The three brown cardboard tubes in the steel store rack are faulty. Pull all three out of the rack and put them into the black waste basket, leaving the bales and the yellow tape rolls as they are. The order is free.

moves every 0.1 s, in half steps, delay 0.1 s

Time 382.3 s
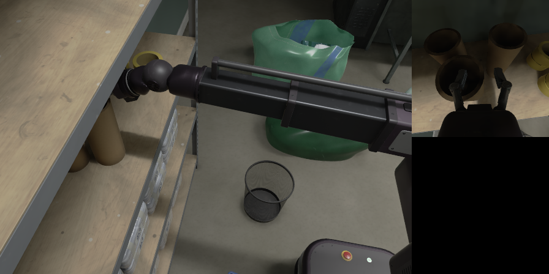C550 R431645407417551524528500596049e495620388

R494520503497500486500
R496514501
R499506501499500496500
R500500500
R500498500500500500460
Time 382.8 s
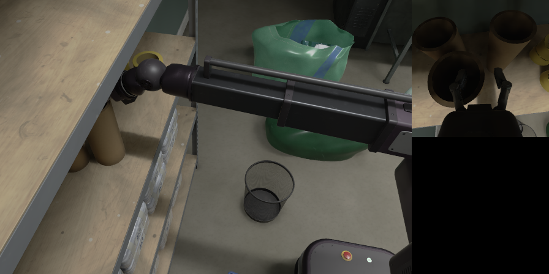C550 R430648408421557523528500596049e492620389

R500500500500500500460
R500500500500500500460
R501500501500500500460
R501498501500500500469
hold
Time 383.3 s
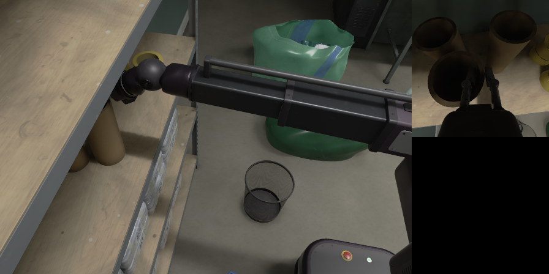C550 R430648408421557523528500596012e492620389

hold
hold
R504492499500500506500
R511480497503500514500
R520472494504500518500
R524466493504500521500
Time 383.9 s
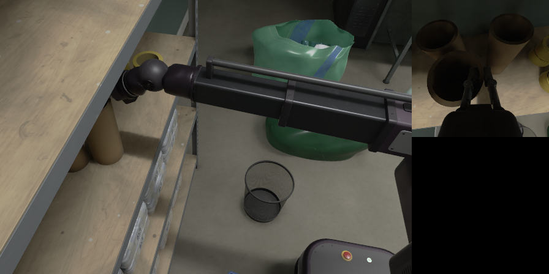C550 R431645407418552524528500596012e496620388

R520472494503500517500
R510486498
hold
R499498501500500500500
hold
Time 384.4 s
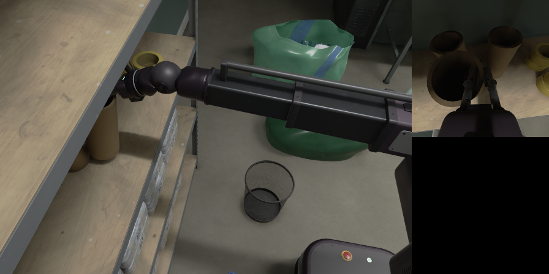C550 R435641406414543525528500596012e501620386

hold
R528498511
R555498524
R577500542499504499500
R584502554499506499500
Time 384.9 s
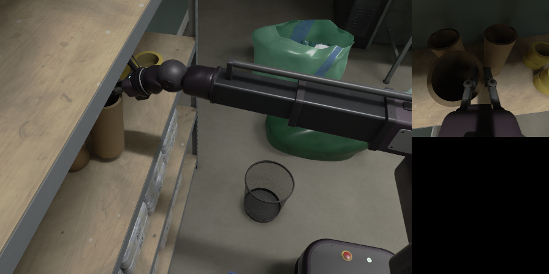C550 R440641409414543525528500596012e506620388

R584504566497508497500
R584506571497510497500
R583506573499510496500
R581506574499512496500
R581506574499512496500
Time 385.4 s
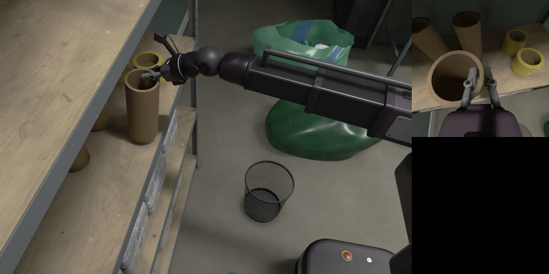C550 R463642426417546531535500594012e526620400

R583508573497512494500
R583508573497512494500
R583508573497514494500
R584508571497514494500
R587506568496514496500
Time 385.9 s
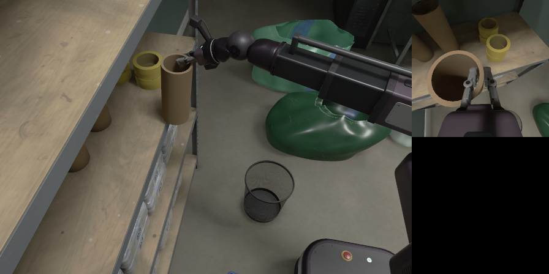C550 R485645445423551539545500589011e544620413

R588508567496514496500
R590508566497514494500
R591508561497514494500
R594508559496514496500
R595508554494516494500
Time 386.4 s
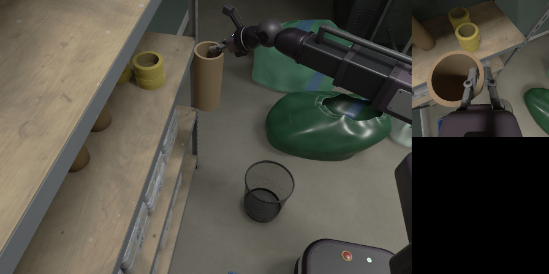C550 R510647463431556546556500583011e562620424

R597508553494516494500
R598508549497514494500
R599510544497514494500
R602510541496516496500
R602510539496516496500
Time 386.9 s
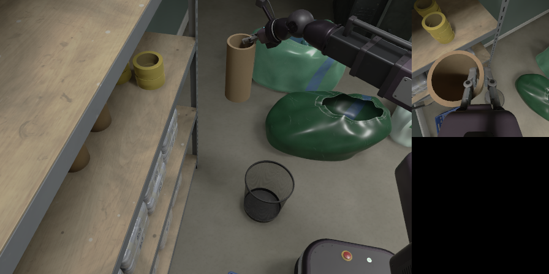C550 R536649476441561552566500575011e582619432

R604510534494516494500
R606508532494516494500
R608508527493516496500
R609508523493516496500
R608508519494516494500
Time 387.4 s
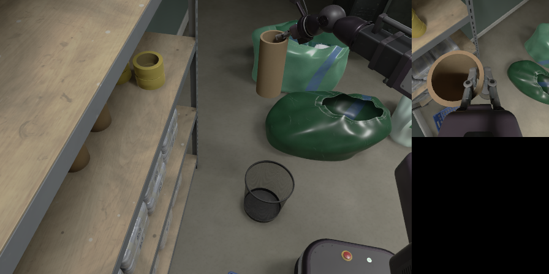C550 R565652485451566557576501565011e602620436

R608508516494516494500
R606508512493516496500
R602508508493514496500
R585506502496512496500
R562504499497510497500
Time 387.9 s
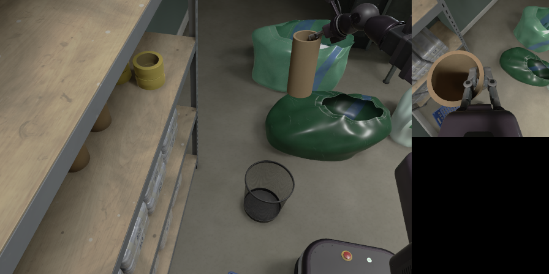C550 R594654488462571559584501554011e622620436

R534502500496506499500
hold
hold
hold
hold
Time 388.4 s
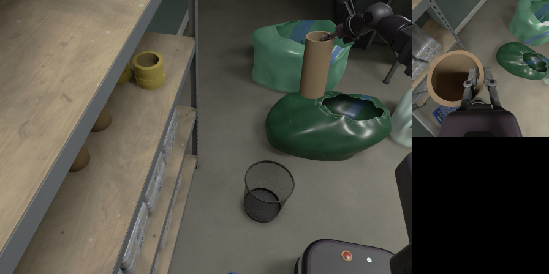C550 R602655488466573559587500550011e628619436

R500504500
R500510500e499512499
R500516500e500518497
R500522500e500524497
R500530500e500532497
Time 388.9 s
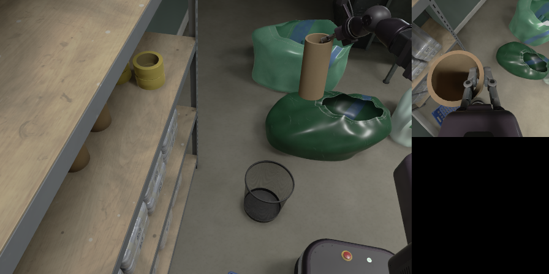C550 R602657488466573560587500550011e628621436

R500536500e500538497
R501542499e499540499
R501546499e500544500
R500552500e499544501
R500556500e496544504
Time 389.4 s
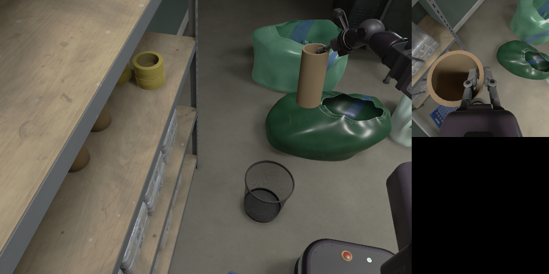C550 R602670488466573559587500550011e628634436

R500554500e499544501
R501552499e500544500
R501552499e500544500
R500550500e499544499
R500550500e499544499
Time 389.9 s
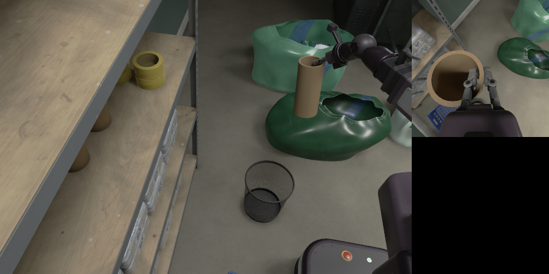C550 R602682488466574559587500550011e627646436

R500552500e499544501
R501552499e500544500
R501552499e500544500
R500552500e500544500
R500550500e499544499
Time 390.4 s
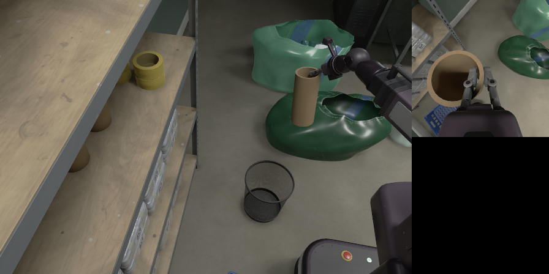C550 R602695488466574559587500550011e627659436

R500550500e499544499
R501552499e499544499
R500552500e499544501
R500554500e499544501
R500550500e499544499
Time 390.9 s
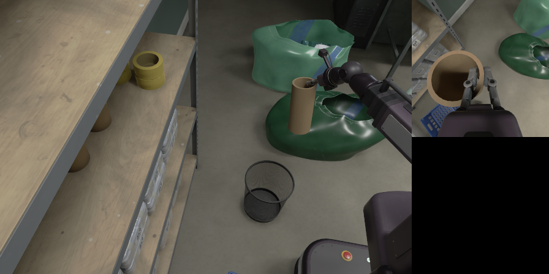C550 R602708488466574558587500550011e627671436

R501550499e500544497
R501550499e500544500
R500552500e500544500
R500552500e499544501
R500550500e499544499
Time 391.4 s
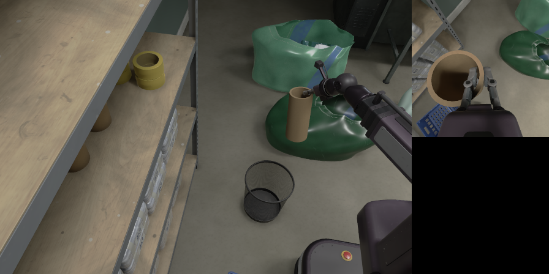C550 R602719488466574559587500550011e627681436

R501552499e500544500
R501552499e500544500
R500552500e500544500
R500552500e499544501
R500552500e500544500
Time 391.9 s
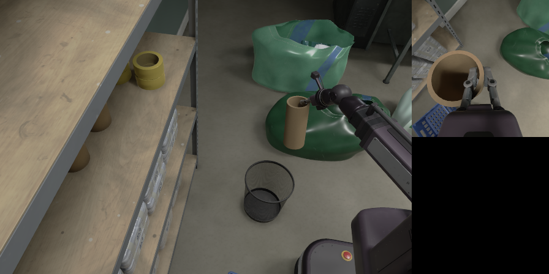C550 R602731488466574559587500550011e627694436

R501550499e499544499
R500552500e500544500
R500550500e500544500
R500550500e500544500
R501550499e500544497
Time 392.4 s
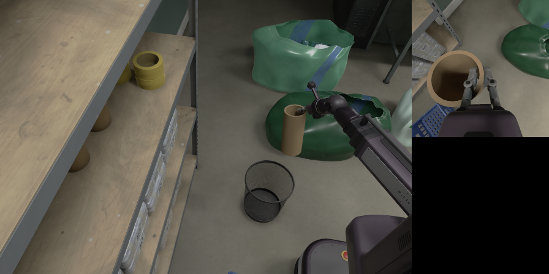C550 R602745488466574559587500550011e627709436

R501546499e500544497
R500538500e501544496
R500530500e501534496
R500520500e500524497
R500512500e500514497
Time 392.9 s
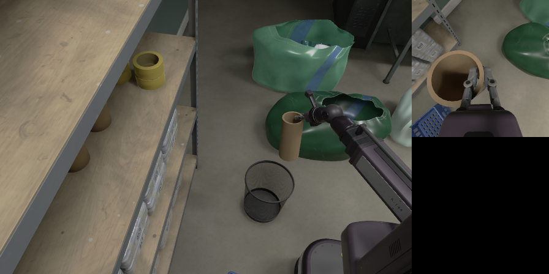C550 R602754488466573560587500550011e628719436

R500506500e500508500
Re500504500
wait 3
R501504499e500506497
R501512499e500514497
R500520500e500522497
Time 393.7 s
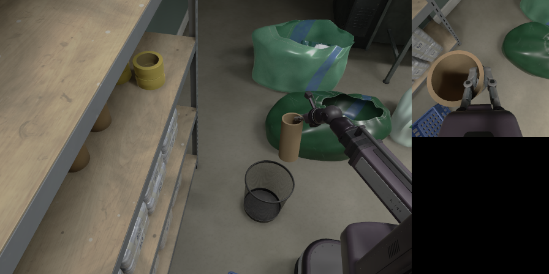C550 R602756488466573560587500550011e628721436

R500526500e500528500
R500532500e500534497
R500538500e500538500
R500546500e499542501
R501552499e497544503
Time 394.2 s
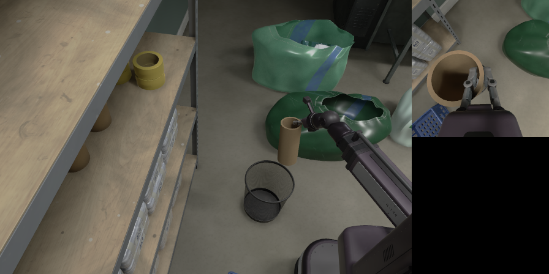C550 R602763488466573560587500550011e628727436

R501556499e497544503
R500554500e497544503
R500552500e499544501
R500550500e500544500
R500552500e500544500
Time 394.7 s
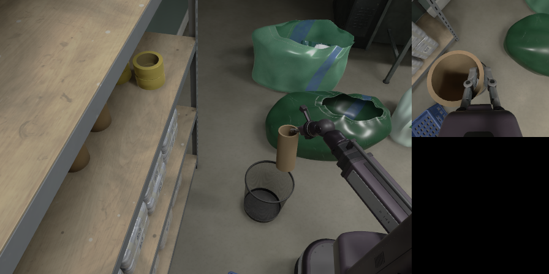C550 R602776488466574559587500550011e627740436

R500552500e500544500
R501552499e500544500
R501550499e500544500
R500552500e500544500
R500552500e499544501
